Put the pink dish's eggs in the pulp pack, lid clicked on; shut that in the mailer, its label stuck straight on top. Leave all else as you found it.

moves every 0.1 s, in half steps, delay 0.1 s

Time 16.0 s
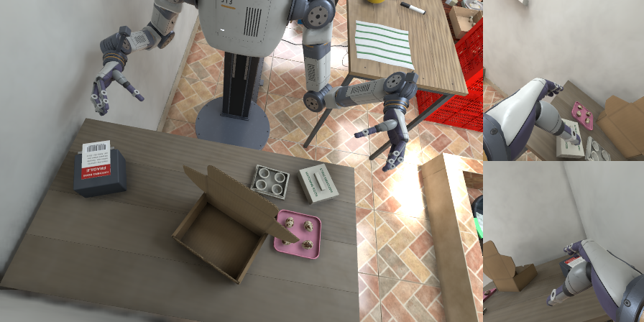C564 R424663372559533426440456433096t515488623i521606624m504606625r487607622l472604602e428700493 L604656336421534448445501584096t515512623i521394624m504394625r487393622l472396602e594704422

hold
R500496500 L500496500
R500484500e500484500 L500484500e500484500
R500468500e500466500 L500468500e498466501
R500454500e499456498 L500454500e502456499
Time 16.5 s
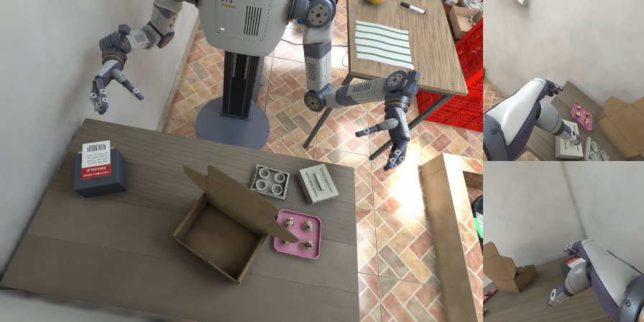C564 R424660372559533426440456433096t515488623i521606624m504606625r487607622l472604602e428699493 L604653336421534448445501584096t515512623i521394624m504394625r487393622l472396602e594703422

R500448500e496458495 L500448500e505454496
R500450500e497458497 L500450500e505456496
R500456500e500458500 L500458500e500458500
R500460500e501458502 L500460500e498458501
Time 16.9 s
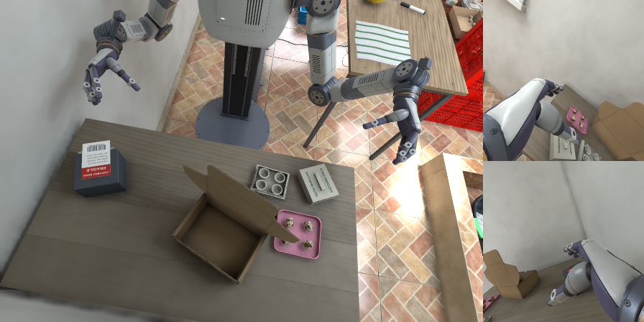C564 R424650372559533426440457433096t515488623i521606624m504606625r487607622l472604602e427690492 L604643336421534448445501584096t515512623i521394624m504394625r487393622l472396602e595693421

R500458500e500458500 L500458500e500458500
R500456500e500458500 L500456500e500458500
R500460500e503458501 L500460500e499458503
R500468500e505456507 L500468500e494462507
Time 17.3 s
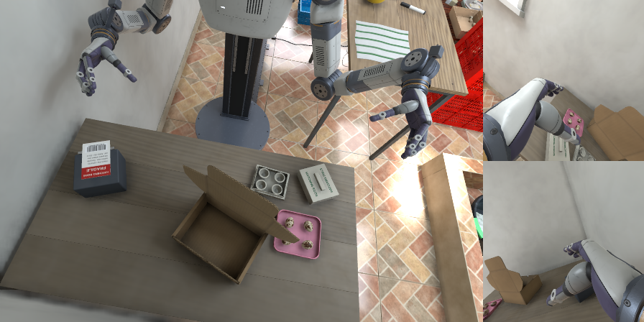C564 R424640372559533426440456433096t515488623i521606624m504606625r487607622l472604602e427681492 L603634336421534448445501584096t515512623i521394624m504394625r487393622l472396602e595684421

R500484500e505470507 L500484500e492474507
R500496500
hold
hold
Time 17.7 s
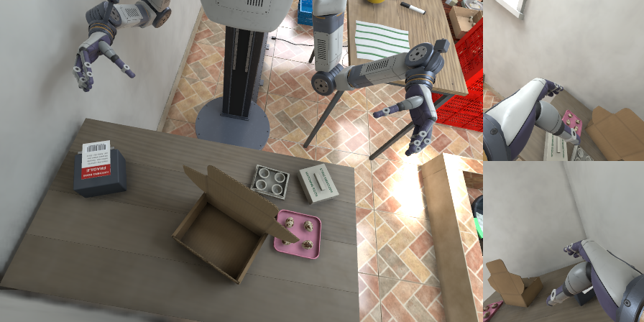C564 R424637372559533426440456433096t515488623i521606624m504606625r487607622l472604602e428675493 L604631336421534448445501584096t515512623i521394624m504394625r487393622l472396602e594679422

hold
hold
B506500500
B519500500
B531500500
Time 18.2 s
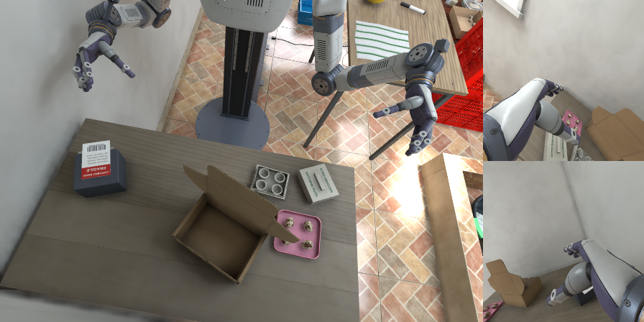C564 R424637371559533426440456433096t515488623i521606624m504606625r487607622l472604602e428675490 L603630335421533448445501584096t515512623i521394624m504394625r487393622l472396602e593679419

B534500500
B525500500
hold
hold
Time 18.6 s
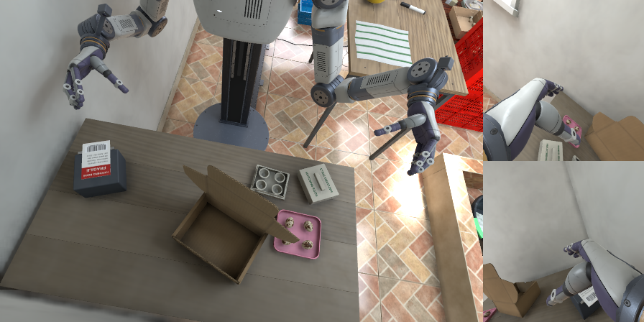C564 R422638357559533426440457433096t515488623i521606624m504606625r487607622l472604602e426675480 L601631322421534449445501584096t515512623i521394624m504394625r487393622l472396602e592679409

hold
hold
hold
hold
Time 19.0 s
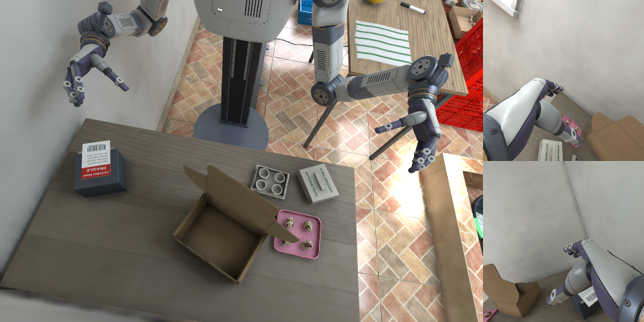C564 R422637360559533426440456433096t515488623i521606624m504606625r487607622l472604602e426675480 L601630324421534448445501584096t515512623i521394624m504394625r487393622l472396602e592679409

hold
hold
hold
hold
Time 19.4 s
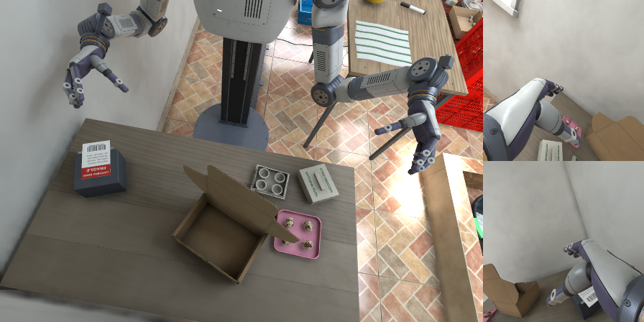C564 R422637359559533426440456433096t515488623i521606624m504606625r487607622l472604602e426675480 L601631324421534448445501584096t515512623i521394624m504394625r487393622l472396602e592679409

R520504481501496504500t500504501i500496501m500495500r500495500l500497502
R544506460501490508500t500512501i500488501m500488500r500488500l500491505
R567508441503486514500t500511501i500486501m500488500r500488500
R579510429504484516500t500513500i500488500m500488500r500488500l501491504
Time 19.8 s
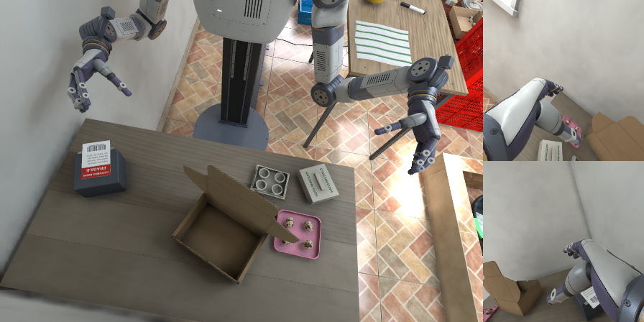C564 R427638355560535428444455431093t515493624i521600626m504601625r488601622l472601604e425676476 L601631323421534448445501584096t515512623i521394624m504394625r487393622l472396602e592679409

R586512424504482516500t500512500i500489500m500488500r500488500l501490503
R584512425505480517500t500512500i500489500m500488500r500488500l500490502
R583512423506480519500t500513500i500489500m500488500r500488500l500486501e499510397
R583516421505478522500t500511500i500489500m500488500r500488500l500488500e497502396
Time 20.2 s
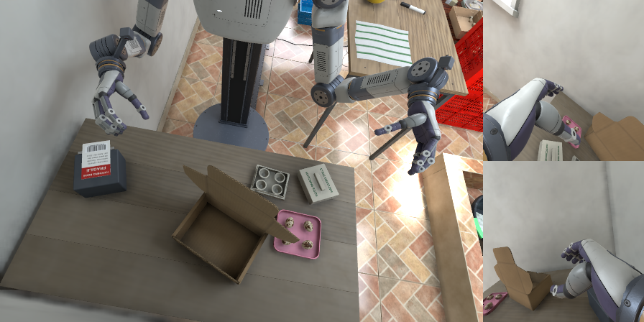C564 R444641340565544438459452423061t515508624i521584626m504585625r488585622l473587609e423680456 L601631323421534448445501584096t515512623i521394624m504394625r487393622l472396602e592679409

R577522419506470526500t500510500i500495500m500490500r500493500l500490500e476486393
R572528417508464531500t500502500i500494500m500495500r500495500l500495500
R558530420508460536500t500502500m500497500r500497500
R546534427509458537500i500498500m500499500
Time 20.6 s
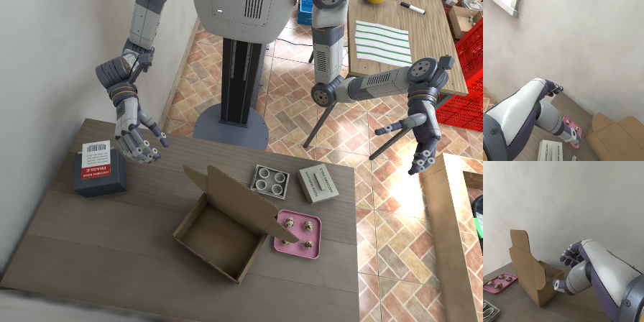C564 R461646324566559454485450415039t515520624i521575626m504573625r488575622l472575609e419677433 L601631323421534448445501584096t515512623i521394624m504394625r487393622l472396602e592679409

R534536435509458539500t501509498i500495499m500497499
R527536439509458539500t500503500i500498500m500499500
R524536443509458539500t500508498i500495499m500497499
R521536444509458537500t499497501i500502500m500501500
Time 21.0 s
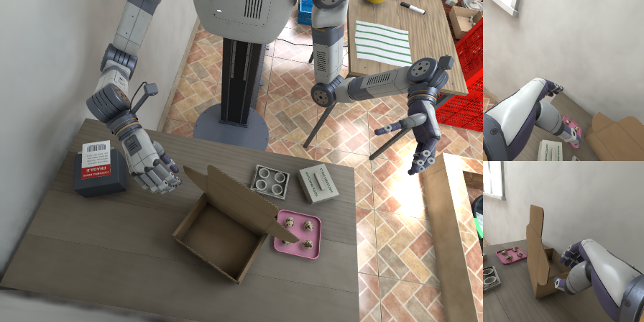C564 R469654310557579478526458413030t516525624i521569625m504571625r488572622l473574609e412665411 L601631323421534448445501584096t515512623i521394624m504394625r487393622l472396602e592679409

R520536447509458537500
R520536449509458539500t500496501
R520538449509458539500
R520538449509460537500
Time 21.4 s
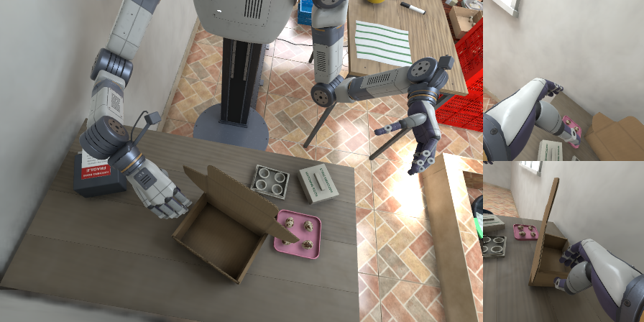C564 R473663300536593499562476425034t515523624i521571625m504571625r488572622l473574609e417651390 L601631323421534448445501584096t515512623i521394624m504394625r487393622l472396602e592679409

R518534458506466532500
R513526469506472526500
R505516481504484516500
R503506490501494508500
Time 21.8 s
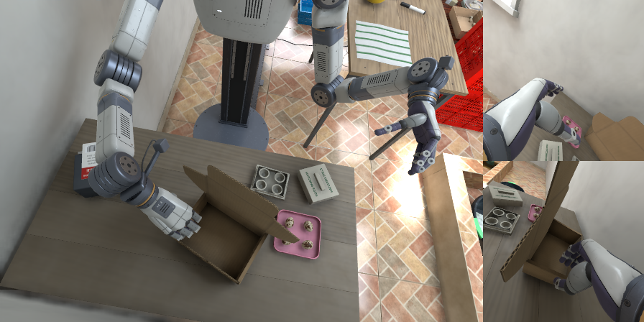C564 R476670291511599511582497443034t515522624i521571625m504571625r488572622l473574609e429637375 L601631323421534448445501584096t515512623i521394624m504394625r487393622l472396602e592679409

R499504498499498503500
hold
hold
hold
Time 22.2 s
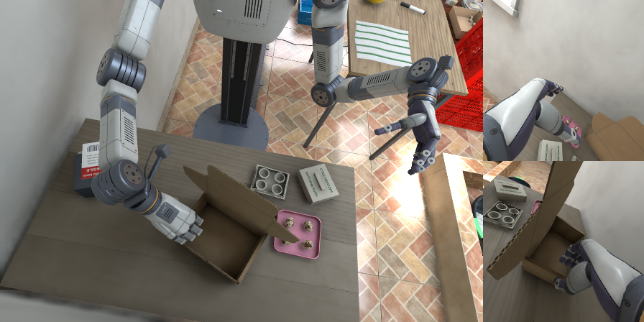C564 R476671290508599512584500446034t515522624i521571625m504571625r488572622l473574609e432635373 L601631323421534448445501584096t515512623i521394624m504394625r487393622l472396602e592679409

R501510502t500505500i500496500m500496500r500495500l500495500
R499522503
R499534503t500505500i500496500m500496500r500495500l500495500
R501536502501500502500t500504500i500496500m500496500r500495500l500495500
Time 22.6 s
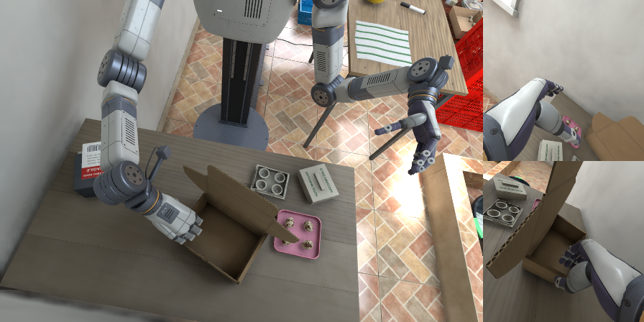C564 R476675291508599512584500446026t515527624i521567625m504568625r488567622l472569609e432637374 L601631323421534448445501584096t515512623i521394624m504394625r487393622l472396602e592679409

R501532502t500504500i500496500m500496500r500495500l500495500
R500522500t500504500i500496500m500496500r500495500l500495500
R500514500t500504500i500496500m500496500r500495500l500495500
R500504500t500504500i500496500m500496500r500495500l500495500
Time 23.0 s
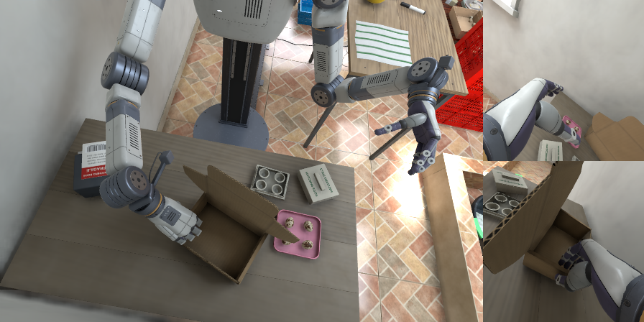C564 R476680291507599512584501446017t515531624i521563625m504563625r488562622l472564609e433638374 L601631323421534448445501584096t515512623i521394624m504394625r487393622l472396602e592679409

Rt500504500i500496500m500496500r500494500l500495500
Rt500499500i500496500m500496500r500494500l500495500
R500500500i500496500m500496500r500494500l500495500
Ri500495500m500496500r500499499l500494500
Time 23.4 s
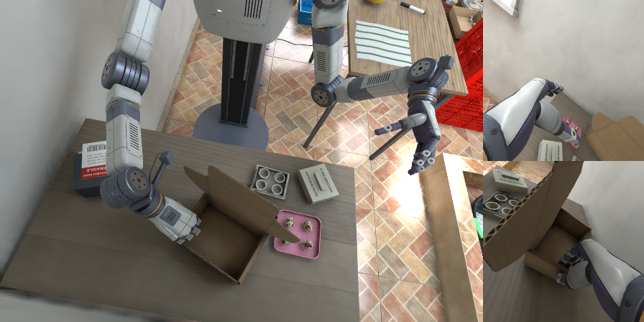C564 R476680291507599512584501446011t515533625i521558625m504559625r487556622l472558609e433638374 L601631323421534448445501584096t515512623i521394624m504394625r487393622l472396602e592679409

Ri500495500m500496500
Ri500495500m500496500
Ri500495500m500496500r500501500
Rt500504499i500499499m500501500l501498500 Li499500500m500507500r500502500
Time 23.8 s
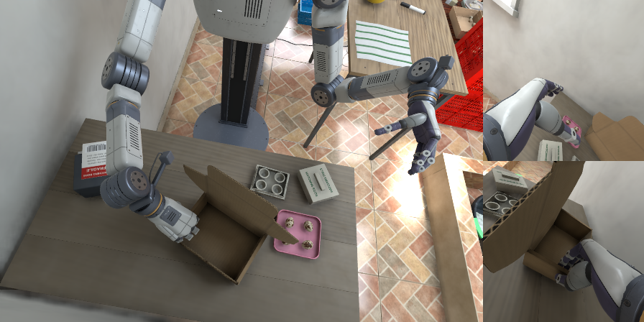C564 R476680291507599512584500446008t515531625i521554626m504554625r487555621l472553609e433638374 L601631323421534448445501584096t515512623i521394624m504394625r487393622l472396602e592679409

Rt500507499i500499499m500501500 Li497500500m500533494r500520501l501508504
Li495500500m501555473r501552487l503537506
Rt500507499i500497499m500498500 Li495500500m502551457r502563458l507561486
Ri500496499 Lm502528460r502543447l506554460
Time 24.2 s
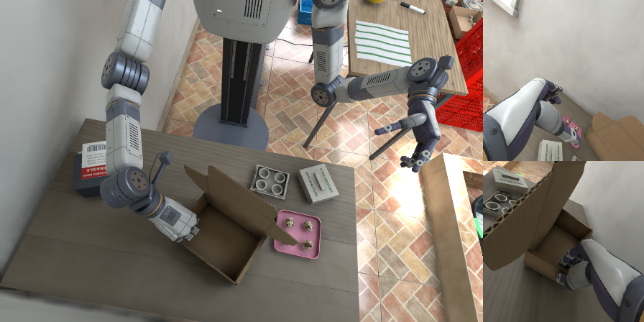C564 R476680291507599512584501446007t516532625i521554626m504555625r487556621l472552610e433638374 L601631323421534448445501584080t515512623i517395624m505439610r488431617l473420609e592679409

Lm501509478r502515460l505528455
Rm500499499l500498499 Lm500502492r501501486l501504473
Lm500501495r500500498l500500491
Lm500500496r500500498
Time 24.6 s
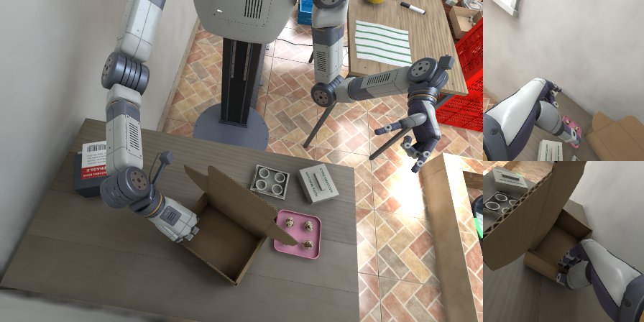C564 R476680291507599512584501446007t515532625i522554626m504554625r487556621l472551609e433638374 L601631323421534448445501584072t515512623i515395624m506456577r490460570l479461563e592679409

Rt501514496i499492497m500497499r500499500 Lr500499497l500500498
Rt502522492i498488495m500495498r500498499
Rt502524491i498487494l501499500 Lr500500498l500500498
Ri499486494m501494497 Ll500500498
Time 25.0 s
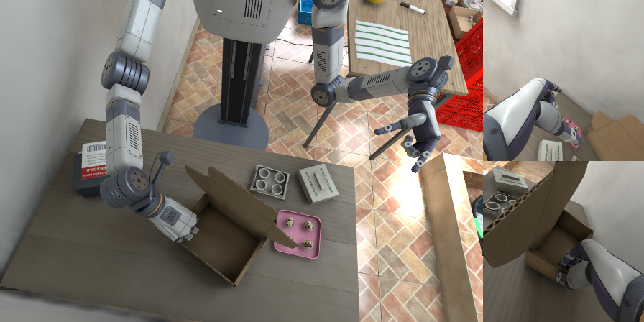C564 R476680291507599512584501446005t516534624i520553626m504553625r487554621l472551609e433638374 L601631323421534448445501584072t515512623i515395624m506456575r490460567l479461562e592679409

Rl501498499
Rl501498499
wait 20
Rt500522492i498485494l502499500
hold
hold
hold
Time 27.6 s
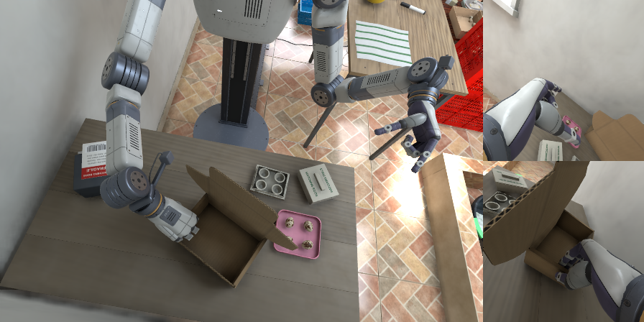C564 R476680291507599512584501446004t516534625i522553626m505553625r487554620l474551609e433638374 L601631323421534448445501584072t515512623i515395624m506456575r490460566l478461560e592679409

hold
hold
hold
hold
hold
hold
hold
Rt501523492m500495498l500499499
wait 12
Ri498484493l501500500
hold
hold
hold
hold
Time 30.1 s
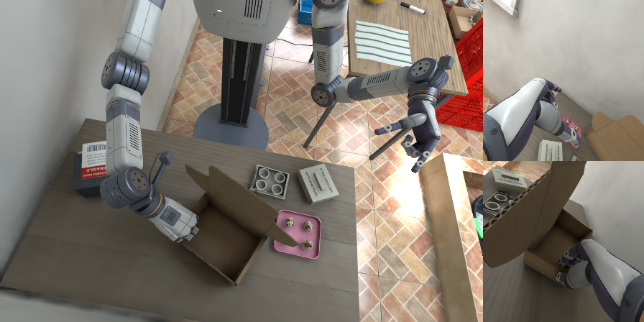C564 R476680291507599512584501446004t517534625i525553626m505553625r487554620l474552609e433638374 L601631323421534448445501584072t515512623i515395624m506456575r490460566l478461560e592679409

hold
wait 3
Rt500523491i494484493l499500500
hold
hold
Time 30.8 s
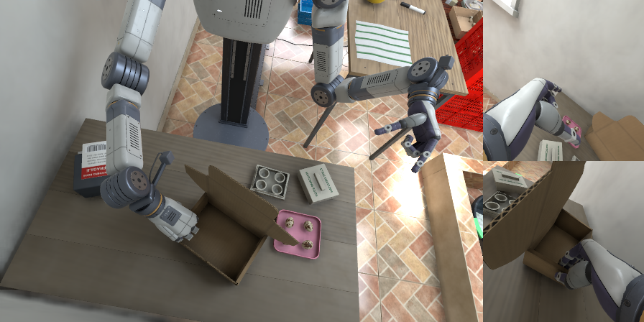C564 R476680291507599512584501446004t514534625i517553626m504553625r487554620l473552609e433638374 L601631323421534448445501584072t515512623i515395624m506456575r490460566l478461560e592679409

Rt504523491i503486494l501499499
hold
Rl500499500
Ri499484493l498501500
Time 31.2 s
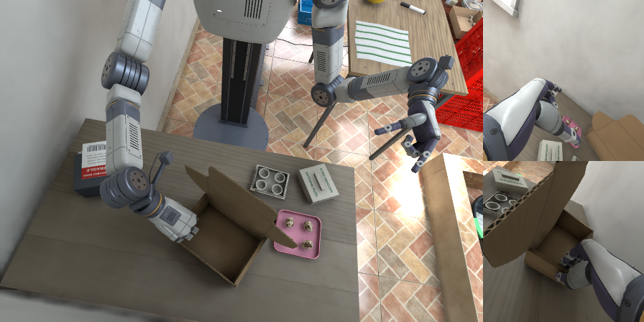C564 R476680291507599512584501446004t516534625i522553626m505553625r487554620l474552609e433638374 L601631323421534448445501584072t515512623i515395624m506456575r490460566l478461560e592679409

hold
Rt501523492l499500500
Rt499523491i494484493l500499500
hold
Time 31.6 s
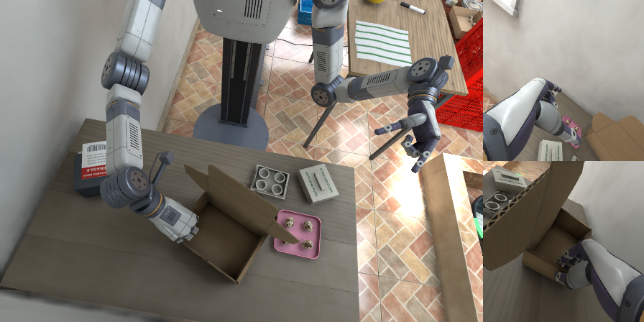C564 R476680291507599512584501446004t518533625i527552626m505553625r487554620l473553609e433638374 L601631323421534448445501584072t515512623i515395624m506456575r490460566l478461560e592679409

Rt499524491i492483492l500499500 Lt500499501i500502501
R497500503500498500500 L496506495497504493500t500488502i500517502
R493500505499494498500l501498499 L487516488494510481500t500488501
R486498508501488497500i495485493l502498499 L477526481492518469500t500487501i500513500
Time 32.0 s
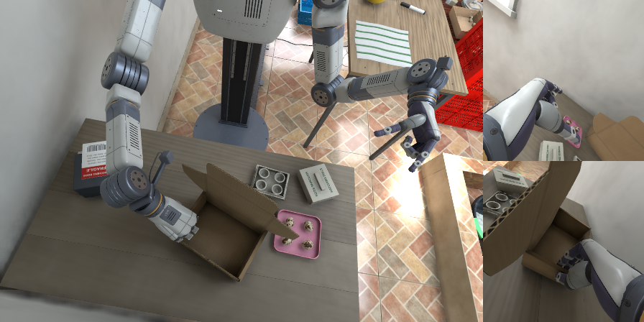C564 R476680291507599511585501447004t516533625i524552626m505553625r487554620l473553609e432638375 L601632323422536450447504585062t515507624i515405626m506456575r490460566l478461560e592679409

R482498509502484499500 L471534477488522460500t500492500i500509499
R481498512500484500500 L468538474485526452500i500504500
R480498515500484500500t504524491i501486494l499501500 L466538475485526452500t500497498i500505500
R480498515500482500500 L466538475487526451500t500492499i500504500
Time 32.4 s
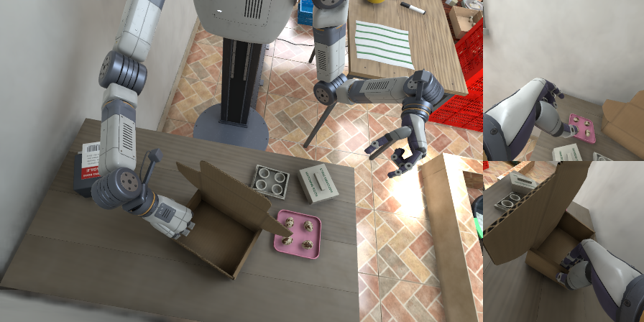C564 R472680293506599512590500456004t514533625i518553626m504553625r487554620l475551609e431637374 L595640318428556458467526591045t515496625i515416625m506456575r490460566l478461560e594679411

R481498512500482500500 L465538473487526451500t500497500i500505500m500500499
R483498511500482500500t502523491i499484493 L465540473485526452500t500484499i501518498m500500497r500499498l501499498e513492495
R483498511500484500500 L466540475485526452500t500498500i500503500m501500500r500499500l501500500e510494494
R483500511500484500500 L464540476485526452500t501485499i501511499m500500499r500500499l500500499
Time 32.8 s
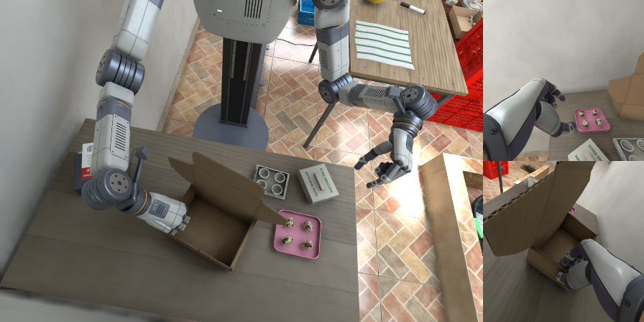C564 R468680296505599513595500468004t515534624i519554626m505553625r487554620l473553609e430636374 L588649312444575465497541591029t515486624i516428625m506456573r490460565l479461559e598677411

R481500512501482502500 L464540476485526452500t500503500i499491501m500500502r500500501l500500501
R482500509500482500500 L464540476485526452500
R484500509500482500500 L464542476485526452500m500500501r500500501
R485500510500482500500 L464542476485526452500
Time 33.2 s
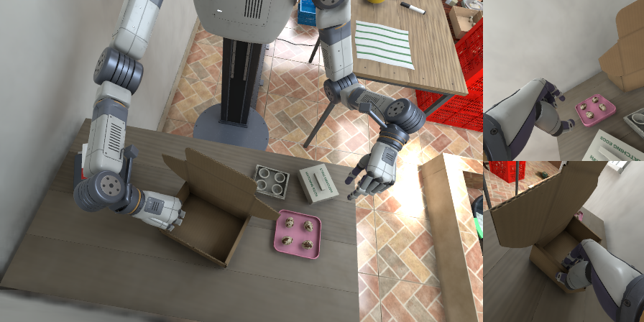C564 R464680298503599513598500480004t515534624i517554626m504552625r487554620l473553609e430634373 L581658307466587465531546584031t515485624i515422626m506456574r490460566l479461560e602675410

R483500511501482502500 L464542476487526451500i500499500
R484500513501484502500t501522492m500497499 L462542476487526451500
R484500513500484500500 L462544476485526452500e504492483
R483502511500482500500t499522491 L463544478486526454500e500494483
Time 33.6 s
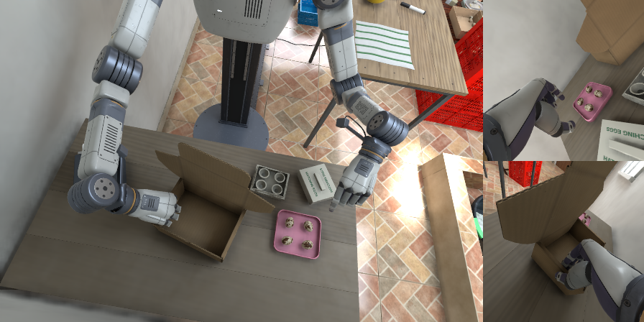C564 R461680301501599514600500493004t516534624i516554626m504552625r487554620l473553609e430632372 L574668302492591460561536570034t515487624i515420626m506456574r490460566l479461560e605672407

R483502511500482500500 L463544478486526454500
R484500513500482500500 L465546477485526452500
R484502513501482502500 L465544477485526452500
R485502510500484500500 L468540480487524458500
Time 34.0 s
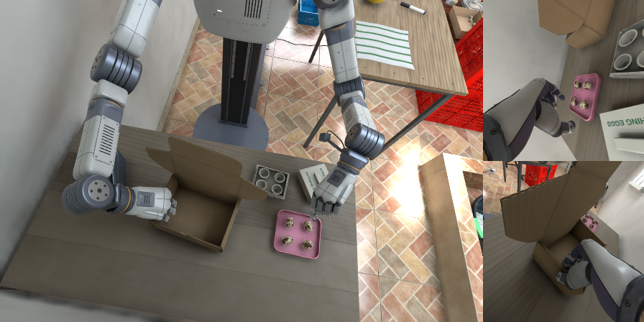C564 R457680303499599514600500506004t516534624i516555626m504552625r487554620l473553609e430631372 L568677296514585450583517553034t515487624i515420626m506456574r490460566l479461560e606671403

R489500509500488500500 L474534484490520465500
R490500508500492500500 L483524490493514477500
Rt499522492i503482493 L491510495496506489500
R498500501501498502500 L495502498499502496500
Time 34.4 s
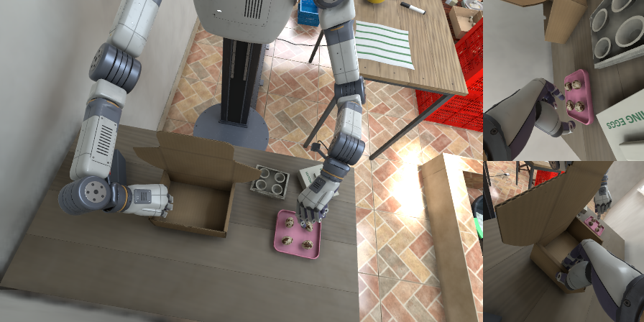C564 R454680305498599513599500514004t515534624i516554626m504552625r487554620l473553609e430630371 L563683293526577442591500542034t515487624i515420626m506456574r490460566l479461560e605669399

R500500500 L497500499
hold
hold
L501502502t500498500i500501500
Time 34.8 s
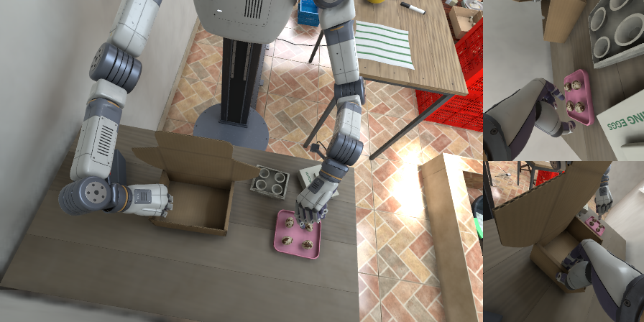C564 R454680305498599514599501514004t515534625i516554626m504552625r487554620l473553609e430629371 L563683293526577442591500541034t515487624i515420626m506456574r490460566l479461560e605669399

L502510499t500495500i500505500
Rt498522491i503482492 L501522497t500495500
L500534496t500495500i500506500
L502538495t500496500i500506500
